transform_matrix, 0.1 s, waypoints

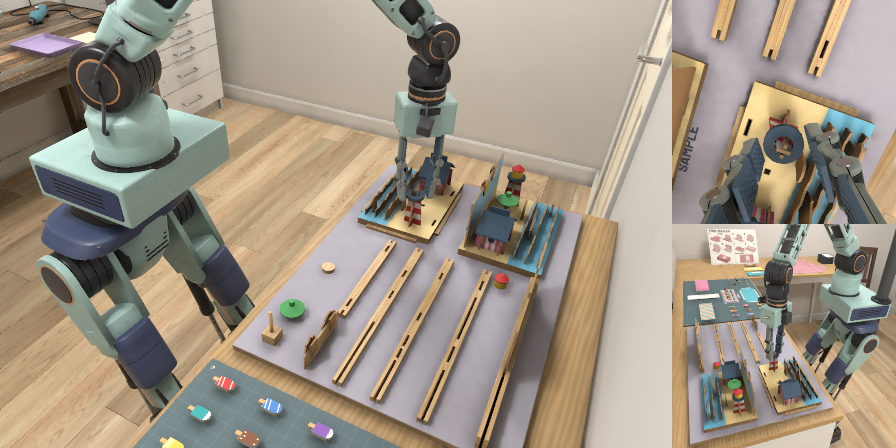R 461 261 113, 0 0 -100, -82 -58 0, 41. Base. Camera 718 -564 662, -37 71 -60, 88 47 1
matrix: 0.576 -0.818 0.003 0.461 -0.818 -0.576 0.000 0.261 0.002 -0.002 -1.000 0.113; gripper: 0.041
base: 0.000 0.000 0.000

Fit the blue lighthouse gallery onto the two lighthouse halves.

matrix: 0.574 -0.819 0.001 0.462 -0.819 -0.574 0.000 0.261 0.001 -0.001 -1.000 0.113; gripper: 0.046
base: 0.000 0.001 0.000
